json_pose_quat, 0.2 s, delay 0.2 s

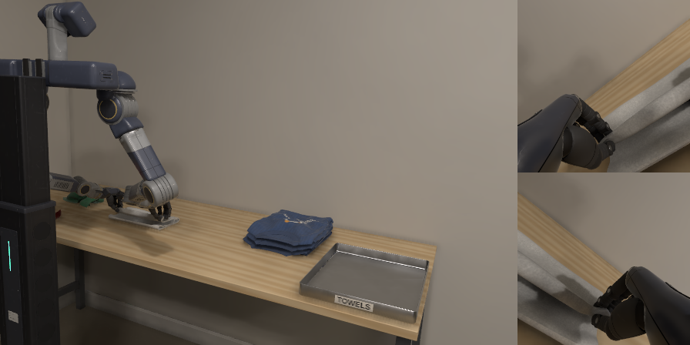R 435 -111 51, 45 1 -89, 89 2 45, 1, tips 16 35 125, 22 52 126, 4 50 125, -13 47 122, -28 49 110. L 434 126 49, 45 -1 -89, -89 2 -45, 2, tips 16 -36 124, 21 -53 126, 4 -53 126, -12 -47 122, -28 -49 109. Base. Camera -1011 -1243 607, 89 42 -19, 43 -90 5
{"right": {"position": [0.435, -0.111, 0.051], "rotation": [0.163, 0.681, 0.695, 0.166], "gripper": 0.001, "thumb": [0.016, 0.035, 0.125], "index": [0.022, 0.052, 0.126], "middle": [0.004, 0.050, 0.125], "ring": [-0.013, 0.047, 0.122], "little": [-0.028, 0.049, 0.110]}, "left": {"position": [0.434, 0.126, 0.049], "rotation": [0.161, -0.680, 0.696, -0.165], "gripper": 0.002, "thumb": [0.016, -0.036, 0.124], "index": [0.021, -0.053, 0.126], "middle": [0.004, -0.053, 0.126], "ring": [-0.012, -0.047, 0.122], "little": [-0.028, -0.049, 0.109]}, "base": [0.000, 0.000, 0.000]}

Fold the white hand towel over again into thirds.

{"right": {"position": [0.437, -0.112, 0.050], "rotation": [0.163, 0.680, 0.695, 0.165], "gripper": 0.000, "thumb": [0.016, 0.049, 0.121], "index": [0.020, 0.043, 0.123], "middle": [0.005, 0.046, 0.124], "ring": [-0.013, 0.048, 0.122]}, "left": {"position": [0.435, 0.126, 0.050], "gripper": 0.000, "thumb": [0.016, -0.047, 0.121], "index": [0.020, -0.045, 0.123], "middle": [0.004, -0.048, 0.124], "little": [-0.028, -0.050, 0.109]}}
